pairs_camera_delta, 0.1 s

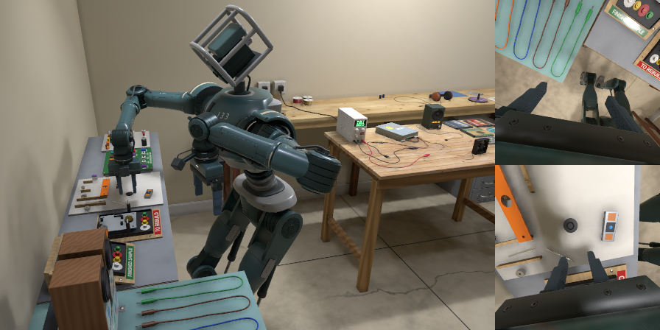R -448 94 1472, -1 91 41, 97 -10 23, 38. L -107 95 1056, 0 91 42, -49 -36 79, 110. Base. Camera 755, 0 -91 -41

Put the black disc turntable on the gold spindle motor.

R: position x=-12 y=-12 z=+39 rotation rx=+0.3 ry=+0.0 rz=-0.1 | L: position x=+0 y=+0 z=+0 rotation rx=-0.1 ry=+0.0 rz=+0.0 | base forward=+0 left=+0 turn_left=+0.0
